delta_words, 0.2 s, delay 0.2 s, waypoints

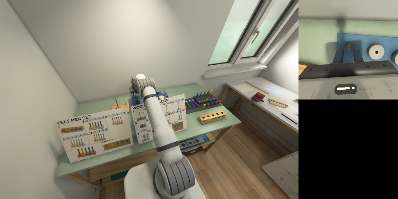R -153 690 839, -13 94 31, 93 0 38, 25. Base. Camera 755, 0 68 73, 100 0 0

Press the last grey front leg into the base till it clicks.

R right 1 down 19 away 1 tipaway 0 B500500500
